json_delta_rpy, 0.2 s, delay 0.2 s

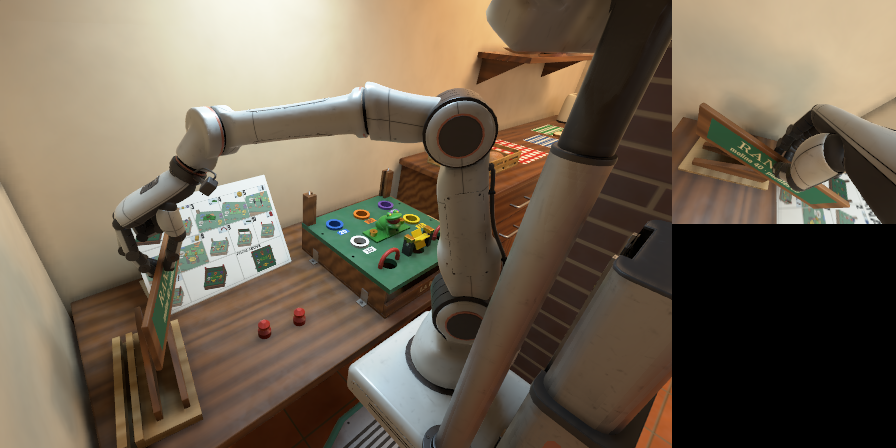R 479 449 269, 0 1 -100, 36 93 1, 5, tips 21 52 176, 34 78 178, 8 78 178, -15 60 80, -31 59 72. Base. Camera -142 527 705, 64 -56 -52, -63 -77 5

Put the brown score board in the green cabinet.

{"arm": {"position": {"x": 10.9, "y": -44.6, "z": 11.4}, "rotation": {"roll": 0.2, "pitch": 0.0, "yaw": -4.6}, "grip": 0.00}}
